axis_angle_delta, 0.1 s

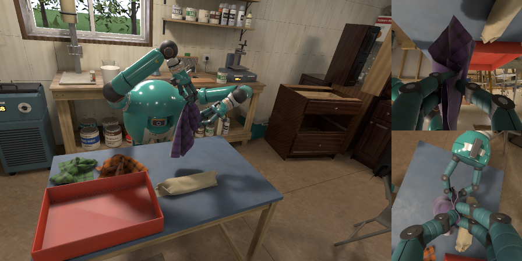R 503 28 364, 6 46 -88, 93 29 22, 0, tips 0 -6 143, 12 7 144, -12 5 146. L 509 83 252, -3 -83 -55, 100 -4 0, 0, tips 0 7 142, 12 -10 145, -12 -10 145. Base. Camera 1330 -352 689, -79 40 -46, 40 91 11

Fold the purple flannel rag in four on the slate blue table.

right position: 0.0 0.0 0.0; thumb: 0.0 1.5 -0.8; index: 0.0 -1.2 -0.5; middle: 0.0 -1.5 -0.8
left position: 0.1 0.0 0.1; thumb: 0.0 -0.9 -0.4; index: 0.0 0.8 -0.3; middle: 0.0 0.8 -0.3
base: 0.0 0.0 0.0
